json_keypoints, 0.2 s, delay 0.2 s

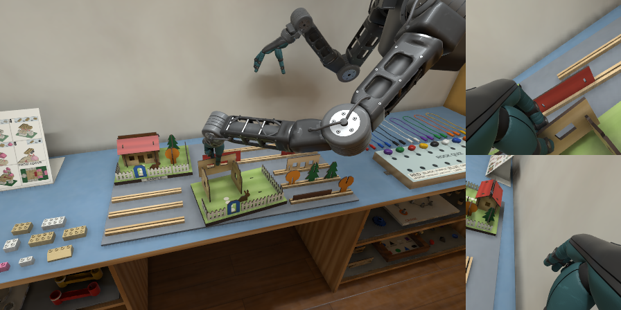R 459 -160 356, 0 0 -100, 100 0 0, 96, tips 15 -12 123, 21 106 124, 4 106 125, -13 107 122. L 572 247 133, -2 1 -100, -52 85 2, 0, tips 16 -41 124, 21 -55 124, 4 -54 123, -10 -40 67. Base. Camera 310 996 705, 21 -80 -57, -96 -26 0
{"right": {"points": [458.6, -160.1, 476.4, 400.6, -160.1, 356.4, 516.6, -160.1, 356.4], "thumb": [14.9, -12.0, 123.1], "index": [21.1, 105.6, 124.2], "middle": [3.9, 106.3, 125.3], "ring": [-12.5, 106.7, 121.6]}, "left": {"points": [574.9, 245.6, 252.9, 567.1, 255.4, 133.2, 577.6, 238.4, 132.8], "thumb": [15.6, -40.6, 123.8], "index": [20.9, -55.3, 124.4], "middle": [4.3, -54.3, 123.2], "ring": [-10.0, -40.3, 66.6]}, "base": [0.0, 0.0, 0.000]}

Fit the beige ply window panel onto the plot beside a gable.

{"left": {"points": [574.9, 245.9, 245.1, 567.1, 255.7, 125.3, 577.8, 238.4, 124.9], "thumb": [14.6, -49.0, 121.3], "index": [20.9, -50.4, 123.4], "middle": [4.3, -49.3, 121.2], "ring": [-9.8, -40.0, 66.2]}, "base": [0.2, 0.1, 0.000]}
